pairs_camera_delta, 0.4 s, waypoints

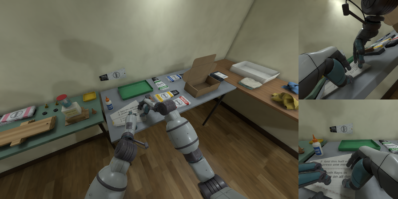R -66 92 771, -58 62 53, -23 -75 62, 47, tips 21 24 153, 30 92 154, 6 92 154. L -109 147 701, -5 11 99, 8 99 -10, 19, tips 22 -38 153, 30 -78 155, 6 -78 154. Camera 624, 0 -72 -69

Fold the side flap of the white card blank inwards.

R: position x=+0 y=+8 z=+7 rotation rx=-0.6 ry=+0.2 rz=-0.3 grip=+5 thumb thumb_x=-6 thumb_y=-4 thumb_z=+0 middle middle_x=-1 middle_y=+2 middle_z=+1 | L: position x=-2 y=-15 z=+4 rotation rx=-0.1 ry=+0.0 rz=+0.0 grip=-1 thumb thumb_x=+0 thumb_y=+0 thumb_z=+1 index index_x=+0 index_y=+0 index_z=+0 middle middle_x=+0 middle_y=+0 middle_z=+0
